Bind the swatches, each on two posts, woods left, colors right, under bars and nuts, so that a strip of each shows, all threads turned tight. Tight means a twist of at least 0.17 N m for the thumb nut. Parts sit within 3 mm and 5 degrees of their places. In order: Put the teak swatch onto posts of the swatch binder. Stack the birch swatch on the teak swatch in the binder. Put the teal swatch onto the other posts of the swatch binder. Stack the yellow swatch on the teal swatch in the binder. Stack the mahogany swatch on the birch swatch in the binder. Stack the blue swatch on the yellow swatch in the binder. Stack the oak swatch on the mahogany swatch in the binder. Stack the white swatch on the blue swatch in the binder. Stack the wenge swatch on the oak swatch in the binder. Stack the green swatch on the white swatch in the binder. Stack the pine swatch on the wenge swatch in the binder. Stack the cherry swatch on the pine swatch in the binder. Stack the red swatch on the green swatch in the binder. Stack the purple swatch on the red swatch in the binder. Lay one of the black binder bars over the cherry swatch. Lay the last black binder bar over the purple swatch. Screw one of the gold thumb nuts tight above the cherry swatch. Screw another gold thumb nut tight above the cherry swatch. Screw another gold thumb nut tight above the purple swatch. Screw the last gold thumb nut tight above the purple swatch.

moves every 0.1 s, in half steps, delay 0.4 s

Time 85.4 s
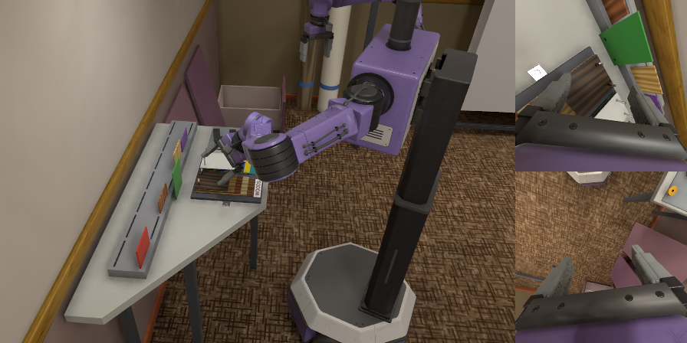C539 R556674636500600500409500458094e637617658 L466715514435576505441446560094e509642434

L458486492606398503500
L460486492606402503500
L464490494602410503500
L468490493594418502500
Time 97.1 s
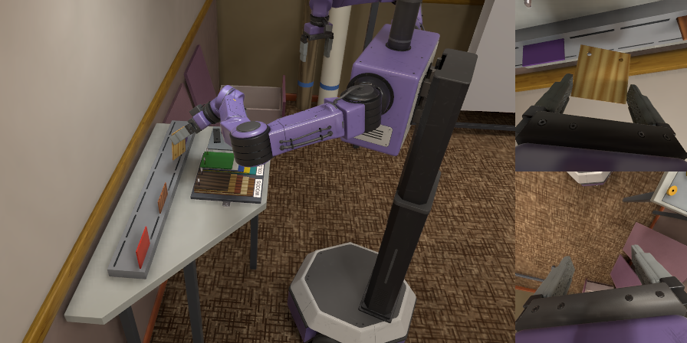C539 R556674636500600500409500458094e637618659 L440701537425566506466470411088e498647454

L558532457398606497500e520488463
L558540457398608497500e520490463
L558542457400608497500e520496467
L556546458404608498500
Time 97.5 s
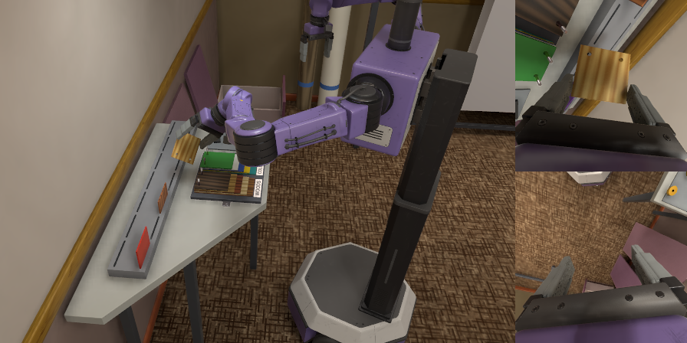C539 R556675636500600500409500458094e637618658 L449702531430571506431434471088e500643448

L554546460408608496500
L550544464414604496500
L545540468422596496500
L537534474436582497500
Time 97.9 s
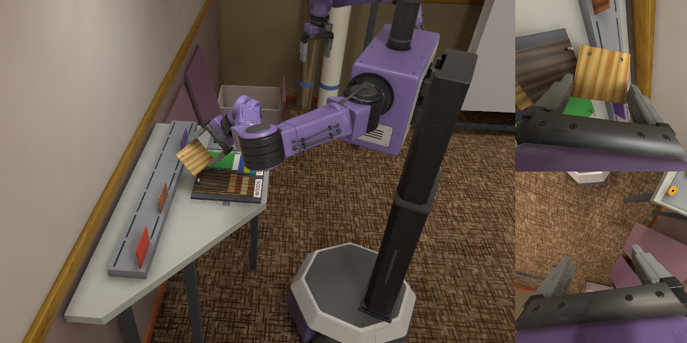C539 R556674636500600500409500458094e637618659 L459708524435576506438442553088e503641442

L527526479450566498500e511504486
L517516487468542499500
hold
hold
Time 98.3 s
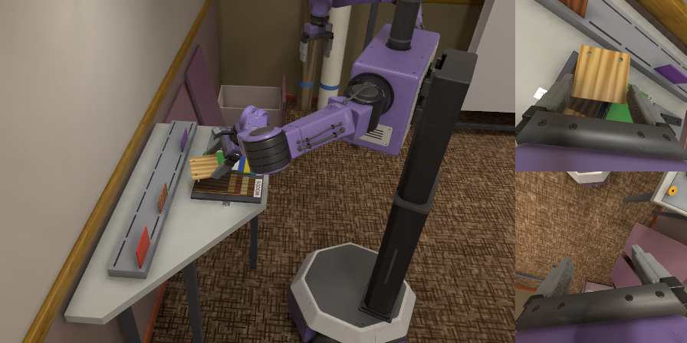C539 R556674636500600500409500458094e637618659 L467715518440580505484482597088e506640438

hold
hold
L500502500
L500504500500500502500
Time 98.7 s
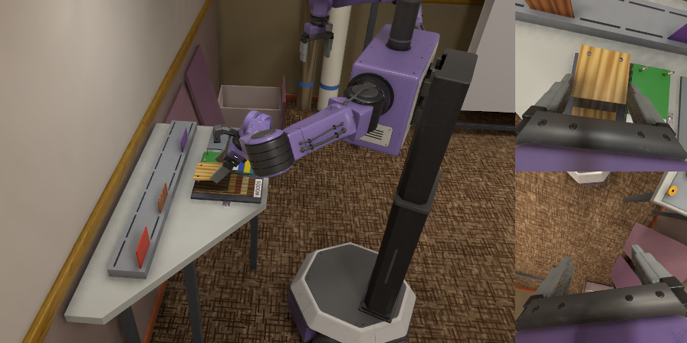C539 R556674636500600500409500458094e637618659 L470718516442581504507500600088e507641436

L502510500
L500514500
L500522500
L500528500
L502534500
